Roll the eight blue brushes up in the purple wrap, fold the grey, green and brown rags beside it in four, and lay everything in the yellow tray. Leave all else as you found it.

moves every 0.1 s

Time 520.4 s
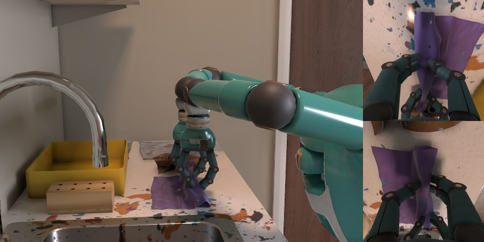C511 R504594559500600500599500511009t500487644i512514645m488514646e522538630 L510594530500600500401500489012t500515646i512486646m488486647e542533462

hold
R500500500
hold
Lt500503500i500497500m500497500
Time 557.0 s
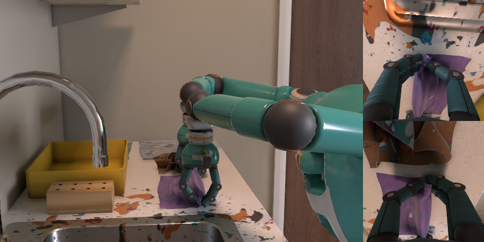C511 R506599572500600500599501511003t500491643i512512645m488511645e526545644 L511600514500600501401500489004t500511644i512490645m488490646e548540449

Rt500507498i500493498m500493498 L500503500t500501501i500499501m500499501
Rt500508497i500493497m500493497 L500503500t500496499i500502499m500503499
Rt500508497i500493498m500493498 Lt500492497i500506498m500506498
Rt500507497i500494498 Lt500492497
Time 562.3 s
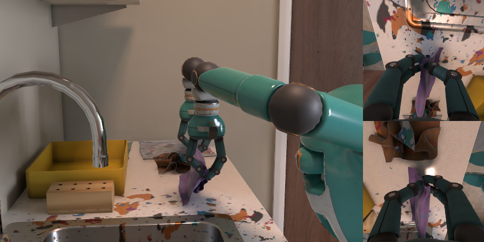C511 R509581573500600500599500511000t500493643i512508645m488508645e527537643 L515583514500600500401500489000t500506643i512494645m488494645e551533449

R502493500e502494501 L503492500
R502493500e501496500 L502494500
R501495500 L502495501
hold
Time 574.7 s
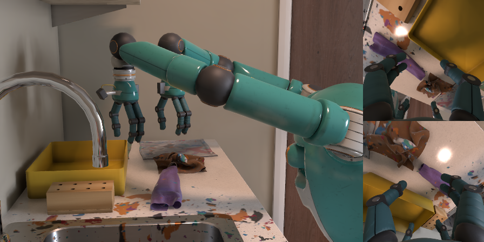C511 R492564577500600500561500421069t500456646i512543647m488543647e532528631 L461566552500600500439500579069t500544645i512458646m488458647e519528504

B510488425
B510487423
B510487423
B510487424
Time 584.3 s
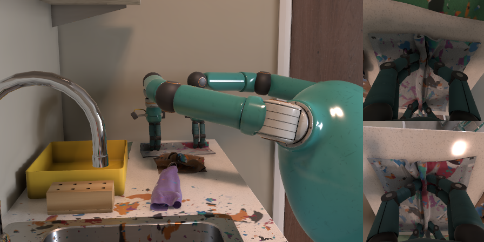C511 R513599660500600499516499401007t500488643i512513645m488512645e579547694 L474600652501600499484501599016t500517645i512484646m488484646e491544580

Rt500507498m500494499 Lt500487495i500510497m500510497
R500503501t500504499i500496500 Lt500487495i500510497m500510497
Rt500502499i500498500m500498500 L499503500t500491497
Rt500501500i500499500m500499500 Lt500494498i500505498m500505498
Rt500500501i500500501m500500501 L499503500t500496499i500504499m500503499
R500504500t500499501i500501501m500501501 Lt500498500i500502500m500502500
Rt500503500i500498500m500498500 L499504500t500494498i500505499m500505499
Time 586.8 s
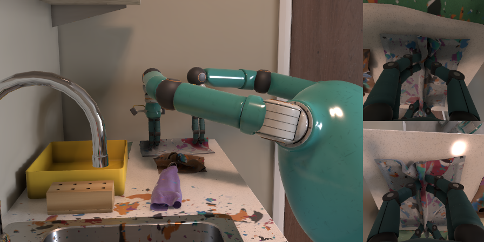C511 R513593660500600499516499401003t500489644i512510645m488510645e579545694 L473595652501600499484501599005t500511644i512489646m488489645e492543581

R501483500501500500500 L500483499
R500484500 L499484500
R500484500 L499485500501500500500
R500485501502500500500 L499484501502500500500
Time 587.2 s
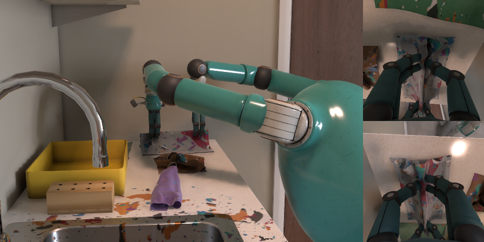C511 R513586660500600500516500401003t500489644i512510645m488510645e579541693 L473588652500600500483500599005t500511644i512489646m488489645e492539581

R500485502504500500500 L499484502503500501500
R500485502505500500500 L500485502504500501500
R500485503505500501500 L499485502505500501500
R500485503506500501500 L499485503506500501500
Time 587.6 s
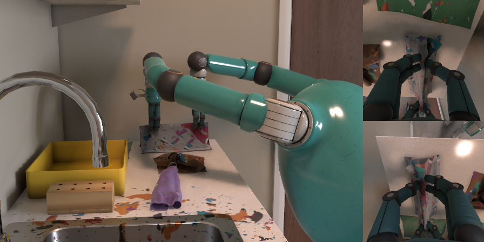C511 R513579662499600507516507402003t500489644i512510645m488510645e579537691 L473581653498600507483493598005t500511644i512489646m488490645e492536579

R500486504506500501500 L500486504507500501500
R499488504507500501500m500492497 L499487503507500501500
R499490504507500501500e500487494 L499489504507500501500
R499493505509500501500t500512495e502484494 L499493505509500501500
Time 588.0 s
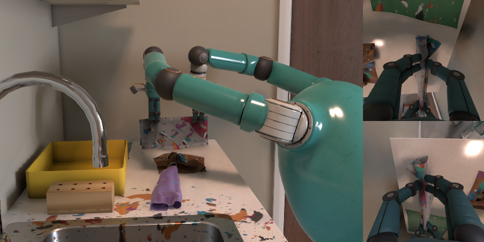C511 R513574664497598518516518403003t500489644i512509645m488509645e578532688 L473576655497598518483482597005t500511644i512490646m488490645e491534575

R500495507511500502500i500492497e502481493 L499496506511500501500
R499496507512500502500e500484492 L498496508512500502500
R499498508513500502500m500492497 L499498509513500502500i500509497
R499499509513500502500 L499498508513500502500
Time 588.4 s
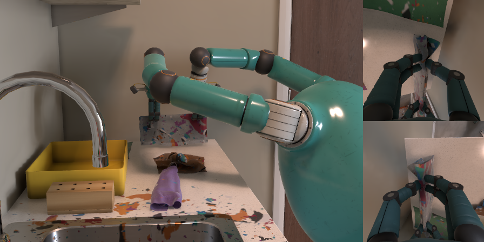C511 R512573668494593536515536408003t500489645i512509645m488509645e579525685 L472574659494593536484464592004t500511644i512490645m488490645e488536568

R499498508512500502500t500513494i500492497 L499498507512500502500t500488495m500508497
R500498507510500502500m500492497 L499498507511500502500
R500499506508500501500e501491495 L499499506508500501500m500508497
R500499504505500501500 L499500503505500500500
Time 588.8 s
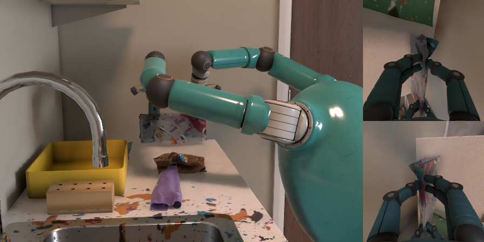C511 R512571671492587549514549414003t500489645i512508645m488508645e579523683 L472573662491587548485451586004t500512645i512491645m488491645e486538562

L499500500502500500500t500487494
Lm500508497
hold
hold
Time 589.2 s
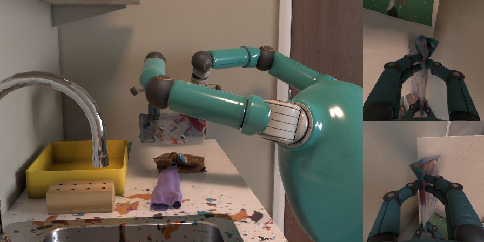C511 R512571671492587549514550414003t500489645i512508645m488508645e579522683 L472573662491587549485450585004t500512645i512491645m488491645e486539561

hold
hold
hold
hold
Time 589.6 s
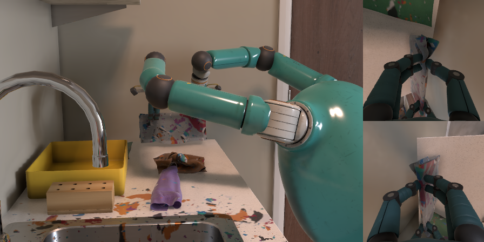C511 R512571671492587549514550414003t500489645i512508645m488508645e579522683 L472573662491587549485450585004t500512645i512491645m488491645e486538561

hold
hold
hold
hold
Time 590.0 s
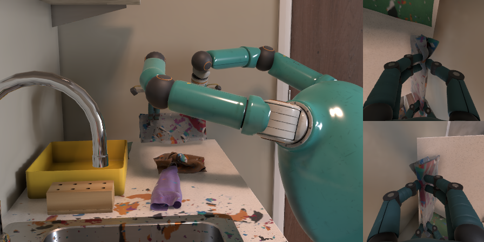C511 R512571671492587549514550414003t500489645i512508645m488508645e579522683 L472573662491587549485450585004t500512645i512491645m488491645e486538561

hold
hold
hold
hold
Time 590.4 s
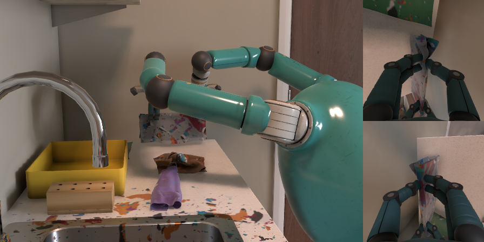C511 R512571671492587549514550414003t500489645i512508645m488508645e579522683 L472573662491587549485450585004t500512645i512491645m488491645e486538561

hold
R500503499501500500500 L500502500
R500505499 L500505499501500500500
R500507498502500500500 L500507499502500500500
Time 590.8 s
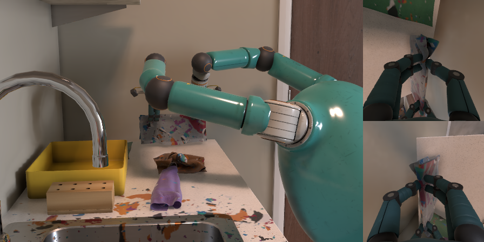C511 R512573671492586550514551415003t500489645i512508645m488508645e578522683 L472575662491586550485450585004t500512645i512491645m488491645e485539561

R501509498503500500500 L501507499503500501500
R501510497 L501508498503501501500
R500509497502500500500 L500509497503501500500
R500509496503500500500 L500509496503500500500
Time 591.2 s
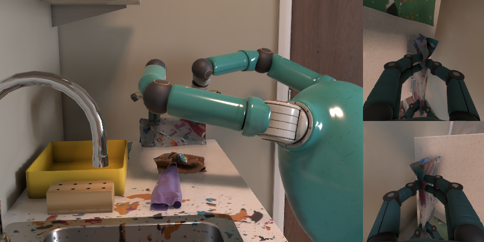C511 R512577669492584553514554417002t500489645i512508645m488508645e577524682 L472578661491584554486446583004t500512645i512491645m488491645e484542557

R501509494503500500500 L501510494503500500500
R502509492503500500500 L501510492503500501500m500508497
R502510491503500501500 L501510491503500501500
R502510491503500501500 L501510490503500500500
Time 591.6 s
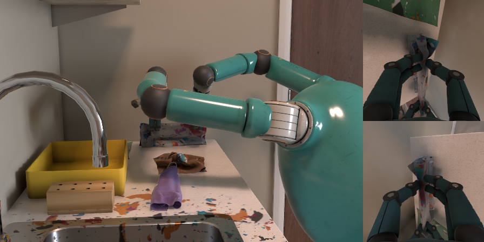C511 R513581666491581557513558420002t500489645i512508645m488508645e575525680 L473582658490581557487442580004t500512645i512491645m488491645e483544551

R502510490503500500500 L501510490503500500500
R501510490503500500500e494498490 L501510490503500500500
R501510490e495496490 L500510490503500500500
R502509490502500501500e495495489 L501509490502500501500
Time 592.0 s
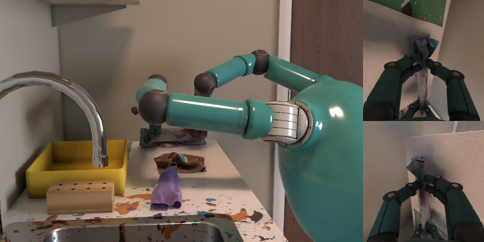C511 R513585662490579560513561422002t500489645i512508645m488508645e572525676 L473587653490579561487438578004t500512645i512491645m488491645e482546544

R502509490503500500500e494497488 L501509490502500501500
R502508490503500500500 L501508490502500500500
R502508490502500501500 L500508489502500500500
R502508489502500500500 L501508489503500500500
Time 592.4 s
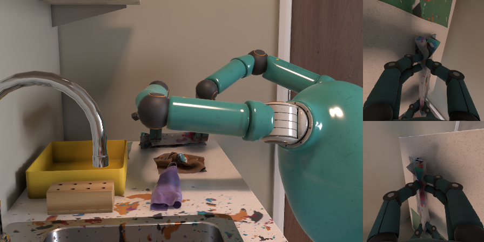C511 R514589657490577564513564425002t500489645i512508645m488508645e570525672 L474590649489577563487436576004t500512645i512491645m488491645e482548538

R502508489502500500500 L501508489
R502508489502500500500 L501508489502500501500
R502508490502500500500 L501507490502500501500
R502507490e495499489 L501507489e502498487
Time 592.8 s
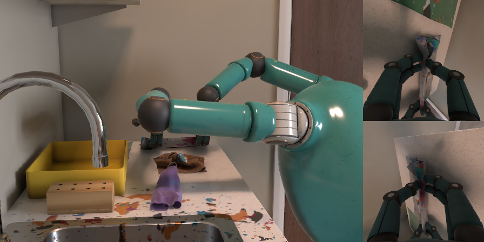C511 R514592653490575566513567427002t500489645i512508645m488508645e567527668 L475593644489575566488433574004t500512645i512491645m488491645e483549532

R502506489501500500500e496495487 L501506489501500500500
R502506489e496496487 L501506488501500500500
R502506489501500500500e496498488 L501506489501500500500
R501505491e497499491 L500505491
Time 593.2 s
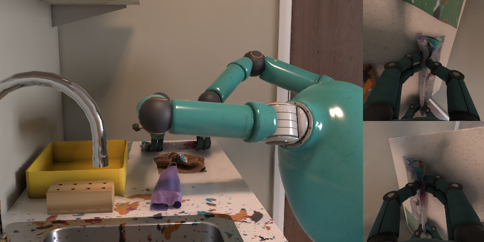C511 R515595648489574567513568428002t500489645i512508645m488508645e565525663 L475596640489574567488432573003t500512645i512491645m488491645e484549527

R501503493 L500503493501500500500
R501502496 L500503496
hold
hold
L499499500
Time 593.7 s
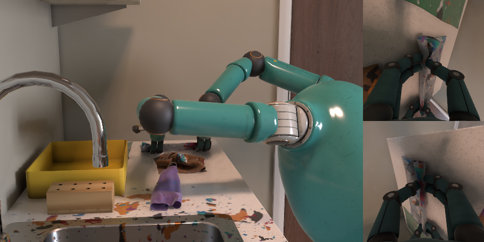C511 R515596646489574567513568428002t500489645i512508645m488508645e564526661 L475597638489573567488432572003t500512645i512491645m488491645e485549524

hold
R500499501t500509496i500496499m500496499 L499499501t500491496i500505498m500505499
R500498502t500501499i500503501m500503501 L499498502t500500499i500498500m500497501
R500497503t500492501i500510502m500510502 L499497503t500508501i500491501m500490502
R500497503t500494501i500508502m500508502 L499497503t500506501i500493501m500493501
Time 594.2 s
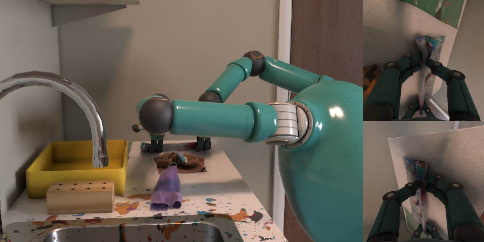C511 R515595647490574567513568427008t500487645i512512646m488512646e565525661 L475596639489573567488432572010t500514645i512488646m488487646e484549525

R500497502t500488501i500512501m500513501 L500497502t500512501i500488501m500488501
R499497501t500496500i500504500m500505500 L501497501t500505500i500495500m500495500
R500496500t500490500i500510500m500510500 L501496500t500510500i500490500m500490500
R500496499 L501496499
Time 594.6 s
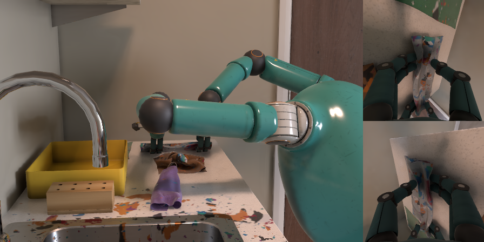C511 R515594647490574567513568428028t500477646i512521647m488522647e565524662 L475595639489573567488432572029t500524646i512478647m488478647e484549526

R500497496 L501497496t500505500i500494500
R501498492 L501499492
R502498490 L501498490
R502496490 L501496490
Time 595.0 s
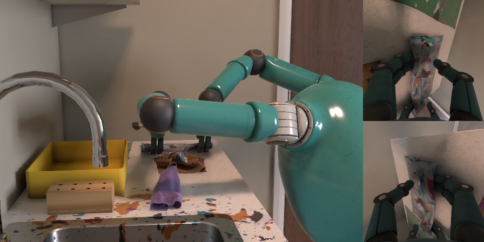C511 R516592645489574567513568427039t500471646i512528647m488528647e565524660 L476594636489573567488432572040t500529646i512472647m488472647e485548523

R501492491 L502493490
R501489492 L501490491
R501486493 L501486493
R501485495t500497500i500504500m500503500 L501484496499500500500t500504500i500496500m500496500
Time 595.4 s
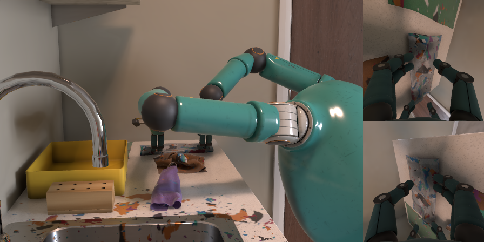C511 R516588641489574567513568427040t500471646i512528647m488528647e565522658 L476589632489573567488432572040t500529646i512472647m488472647e487545519

R500486500497500500500t500490500i500510500m500510500 L500485500496500500500t500510500i500490500m500490500
R499488504493500499500 L499488504493500499500
R499487507490500498500 L499487508490500498500
R498486508488500498500 L498485509488500498500
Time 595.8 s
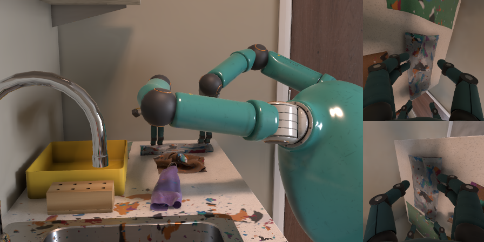C511 R516582642490580560514561422057t500462646i512536647m488537647e568519662 L476583633490580560487439578058t500538646i512463647m488463647e486543524

R498486509487500498500 L498485509487500498500
R498487509487500498500t500496500i500504500m500504500 L499487509487500498500t500504500i500496500m500496500
R498491511487500498500t500495500i500506500m500506500e512498520 L499491511487500498500t500505500i500494500m500494500
R498494513487500498500e511501520 L498495513486500498500i500495500m500495500
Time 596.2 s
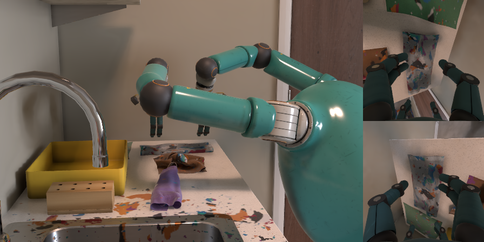C511 R515577645493590543516543411064t500459646i512540647m488540647e573519672 L475578637493590543485456589065t500542646i512460647m488460647e484539539

R498495514486501498500 L498496514485500498500
R498497514485501497500 L498496515485500498500
R498497514485500497500t500499500 L499497515486499498500t500501500
R498497514486500498500 L499497513486499498500
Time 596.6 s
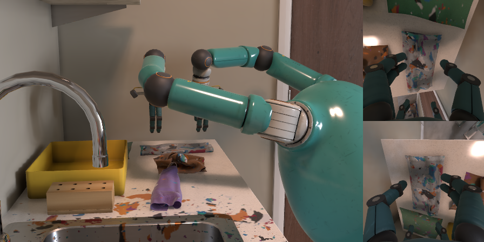C511 R515575651497598522516522404069t500457646i512543647m488543647e577522681 L474577643497597522484478596069t500543646i512457647m488457647e486536558

R498497512488500499500 L499497511488500499500
R499498509491500499500 L499498509491500499500
R500499504 L499499505
R499500501499500500500 L500500501499500500500
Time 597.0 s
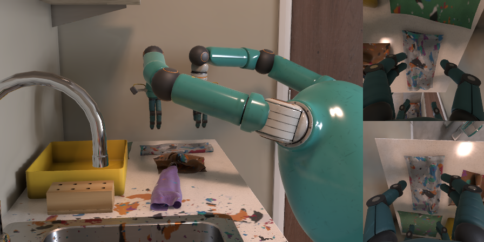C511 R514575655499600508517509402070t500456646i512543647m488543647e579525686 L474576647499600509484491598070t500544646i512457647m488457647e489534570

hold
hold
R499500500500503500500t500495500i500505500m500504500 L499498494500501500500
R497500499499507500500t500490500i500510500m500510500 L498496488499502500500
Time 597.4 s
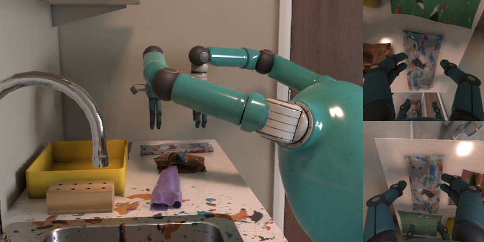C511 R514575655499600508515508401072t500455646i512544647m488544647e579525686 L474575646499600508484492598070t500544646i512457647m488457647e489534569

R496500499498510500500 L497494482499503500500
R495501500498512500500 L496493479500503500500
R494501500498514500500 L496492477500503500500
R494501500498515500500 L496492475499504500500
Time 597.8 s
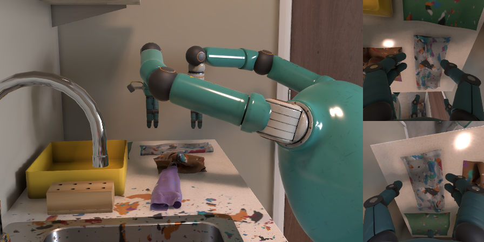C511 R512575655500600505497505400089t500447646i512552647m488552647e578526684 L473572637499600508489492599070t500544646i512457647m488457647e487533561

R494501500498515500500e497498496 L496491473499505500500e498494477
R493502499498516500500e497498495 L496491471499505500500e498494476
R493501499498517501500 L496491471499504500500e499494475
R493501500498517501500 L497492472499504499500e499497477
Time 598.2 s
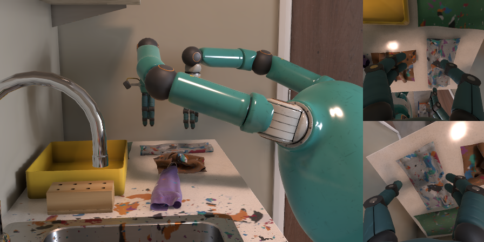C511 R509576654500600502473502404089t500446646i512552647m488553647e576526682 L471569624499600507496493600070t500544646i512457647m488457647e486531550

R493501500498516500500 L497492473499504499500
R493502499498515500500t500497500i500503500m500503500 L497493474499504500500
R493503499499516500500 L497495476498504500500
R493504499500516500500 L498496476498504500500
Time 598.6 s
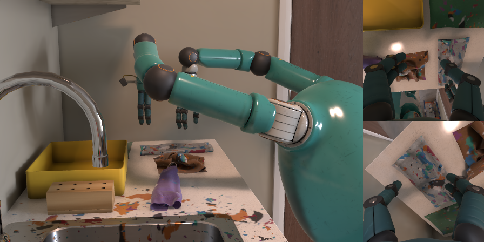C511 R506576654500600499450499413093t500444646i512554647m488555647e574526681 L470566613500600505502495600070t500544646i512457647m488457647e486530541

R492505499501517500500 L499496476499505500500
R491506499501517500500 L499496475499505500500
R491506499500518500500 L498496475499504500500
R492507499500518500500e495501493 L499496476498504500500
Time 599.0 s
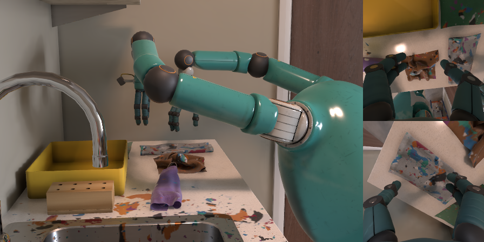C511 R502579653501600499429500430094t500444646i512555647m488555647e572528678 L469564602500600504509496600070t500544646i512457647m488457647e487530532

R492508499500518500500e496500493 L499496476498505500500
R491508499500517500500 L499496476499505500500
R491509499500517500500 L499497477499504500500
R492508499500517500500 L499498478499504500500
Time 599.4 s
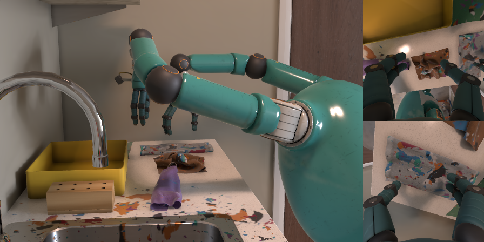C511 R498582653501600499413500451094t500444646i512555647m488555647e569529674 L469562591500600502516498599070t500544646i512457647m488457647e489530523

R493508499500515500500 L499497480499504500500
R493508499500514501500 L499497482499503500500
R494509499500512501500 L499498486499502500500
R495509500500510500500 L500498489499502500500
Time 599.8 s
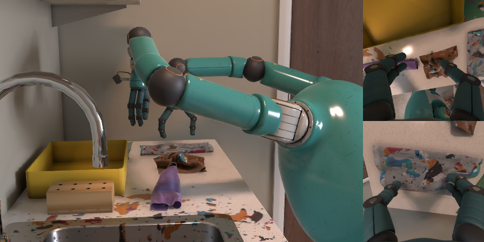C511 R495586652500600499404499471094t500444646i512555647m488555647e567531672 L469561583500600501520500598070t500544646i512457647m488457647e491530517

R497509500500508500500 L500499493
R499510500500505500500
R500511500500503501500
R499511500500502501500
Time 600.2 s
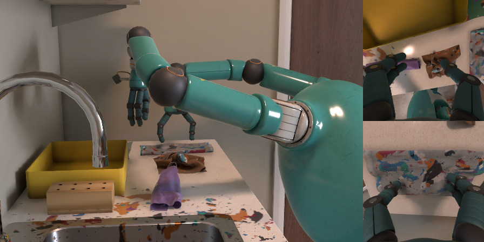C511 R494590652499600499402499480094t500444646i512555647m488555647e566534672 L469561581500600500522500598070t500544646i512457647m488457647e492530516

R499510500500502500500
R500510499500502500500e500500500
R500509499e502499501
R500506500500501501500e499503502
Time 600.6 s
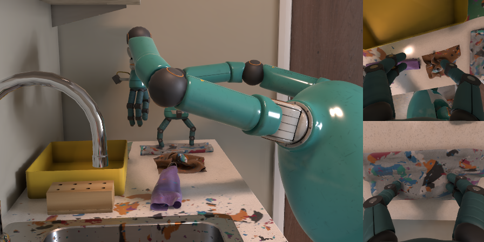C511 R494595652499600499402499482094t500444646i512555647m488555647e566535673 L469561581500600500521500598070t500544646i512457647m488457647e492530516

Re500502502
hold
R500500500
hold
hold
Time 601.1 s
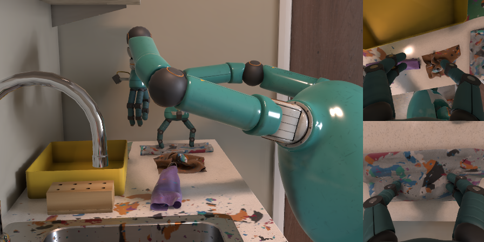C511 R494596652498600499401498483094t500444646i512555647m488555647e566535673 L469561581500600500521500598070t500544646i512457647m488457647e492530516

R498502500
R497503500
R498503499
R499503499
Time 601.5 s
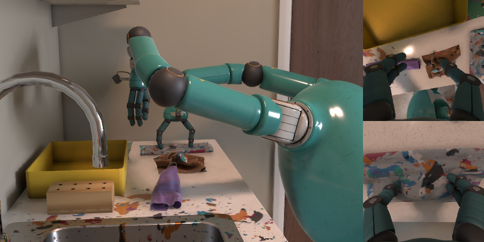C511 R493596652498600499401498483095t500443646i512555647m488555647e566536672 L469561582500600500521500598070t500544646i512457647m488457647e492530516

R500503500
R500503500
hold
R500502500t500503500i500497500m500497500
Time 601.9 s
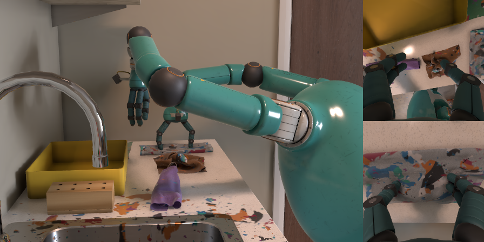C511 R493597652498600499401498483095t500443646i512555647m488555647e566536672 L469561582500600500521500598070t500544646i512457647m488457647e492530516

R500503500t500509500i500496500m500496500
Rt500516500i500491501m500491501
Rt500521499i500486500m500487500
R500503500t500517499m500488500
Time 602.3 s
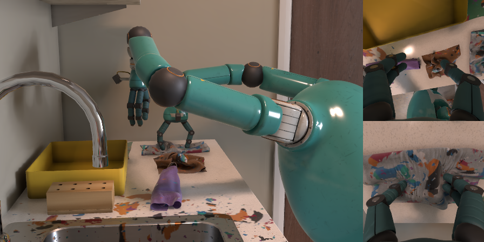C511 R493597652498600499401498483068t500460645i512545647m488546647e566536672 L469561581500600500521500598070t500544646i512457647m488457647e492530516

Rt500513499i500489500m500489500
Rt500506499i500493499m500493499
Rt500508499i500490499m500489499
Rt500505499m500492499
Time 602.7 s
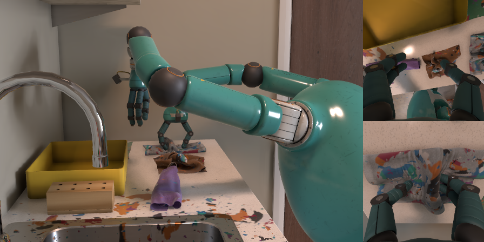C511 R493597652498600499401498483048t500470644i512535646m488536646e566536673 L469561581500600500521500598070t500544646i512457647m488457647e492530516

Rt500500501i500497500m500497500
Rt500489502i500506501m500506501
Rt500484502i500511501m500511501
Rt500484500i500511500m500511500
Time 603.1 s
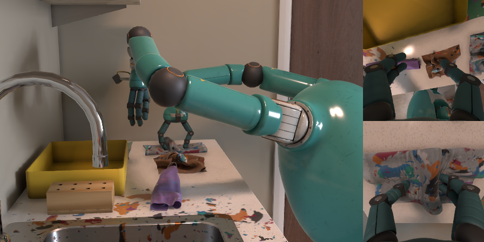C511 R493597652498600499401498483062t500461646i512540647m488541647e566536673 L469561581500600500521500598070t500544646i512457647m488457647e492530516

Rt500487500i500509500m500509500
Rt500490500i500507500m500506500
Ri500505500m500504500
R501503500t500501500i500499500m500499500
R501504500t500508500i500494500m500495500
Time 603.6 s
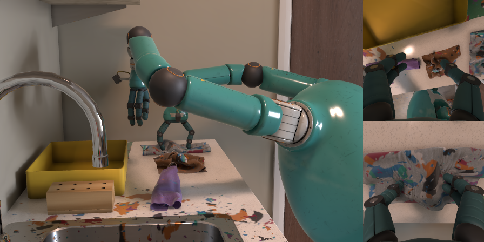C511 R493597652498600499401498483079t500451645i512547647m488547647e566536673 L469561581500600500521500598070t500544646i512457647m488457647e492530516

Rt500516499i500488499m500489499
R500503500t500520498i500485499m500485499
Rt500519497i500485498m500484498
Rt500513498i500488499m500487499
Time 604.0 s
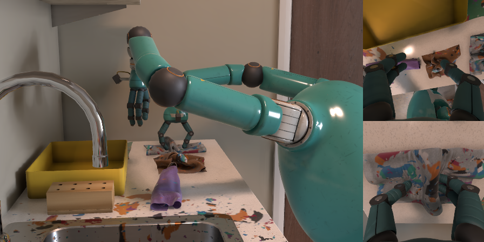C511 R493598652498600499401498483046t500470644i512533645m488533645e566537673 L469561581500600500521500598070t500544646i512457647m488457647e492530516

R500503500t500506500
Rt500499501i500499501m500499501
Rt500491502i500506501m500506501
Rt500487502i500510502m500510502
